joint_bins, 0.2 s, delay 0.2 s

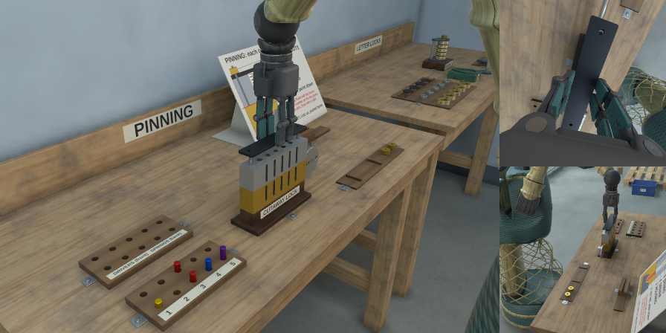R joints 158 -14 -39 118 29 -56 -122, 559 -436 197, 0 0 -100, -94 33 0, 38. Torso joints 500. Camera 303 390 564, 31 -83 -46, -94 -35 -1

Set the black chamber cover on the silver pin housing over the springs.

128 129 128 129 128 130 127 63 128
